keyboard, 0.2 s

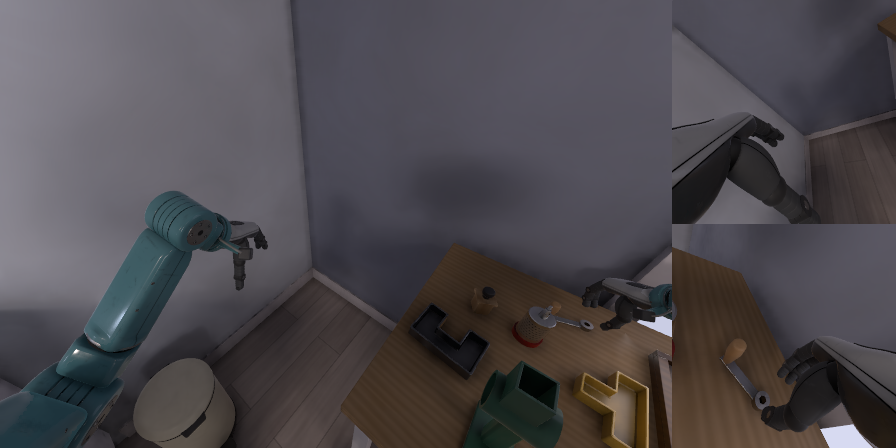R 616 546 345, 1 100 0, 16 0 99, 44, tips 15 17 124, 21 76 125, 4 77 125. L -184 421 391, 0 100 0, -17 0 -99, 96, tips 15 12 123, 21 -106 124, 4 -106 125. Base. Head 10 39. Camera 602, 0 62 78, 100 0 0

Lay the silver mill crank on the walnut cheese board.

R> f7 x1
